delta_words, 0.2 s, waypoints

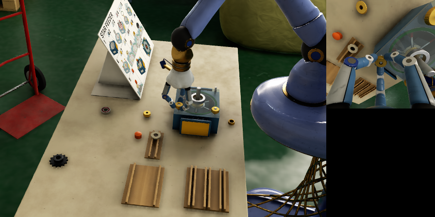R 88 880 1161, 1 100 0, 99 -1 15, 20, tips 0 -16 146, 16 8 145, -18 10 145. Base. Camera 980, 3 61 79, 100 -4 0

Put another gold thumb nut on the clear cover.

R right 1 down 1 cw 55 close 15t501519490i480487487m518488489 B500500500
